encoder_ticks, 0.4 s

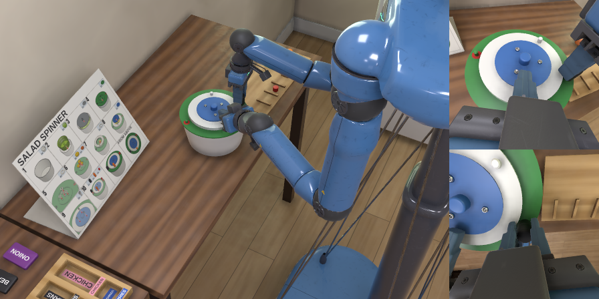R joints -10 17 91 0 -107 3, 524 -136 138, 1 0 -100, 12 -99 0, 23. L joints -29 -5 100 0 -36 -1, 527 -31 148, 75 -41 -51, -48 -88 0, 0. Torso joints 832. Base. Camera -127 1136 1458, 33 -59 -74, -87 -49 0
1934,2239,3080,2050,830,2083,23,1723,1988,3186,2053,1643,2041,0,832,0,0,2048

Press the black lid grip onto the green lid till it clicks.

1932,2237,3084,2048,822,2084,0,1724,1991,3180,2057,1634,2038,0,831,0,0,2048
